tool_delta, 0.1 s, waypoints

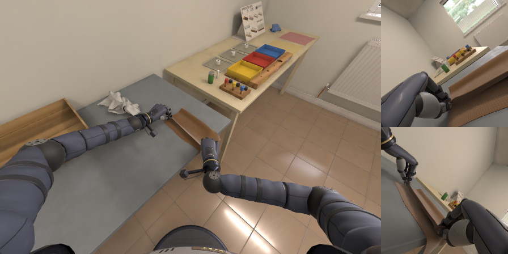R 63 594 384, 0 79 62, 0 -62 79, 0, tips 16 42 124, 19 53 126, 3 48 125, -12 47 122, -28 49 110. L -113 593 572, 38 81 45, -52 59 -62, 0, tips 15 -40 125, 20 -51 126, 4 -49 126, -13 -47 122, -28 -49 109. Base. Head 0 50. Camera 625, 0 77 64, 100 0 0

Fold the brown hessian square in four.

R504491504500500500501t501520491i500484494m501496497r500501500l500500500 L499517498499499500501t503476490i500514494m501506497r500500500l500500500 B500500499 E500501
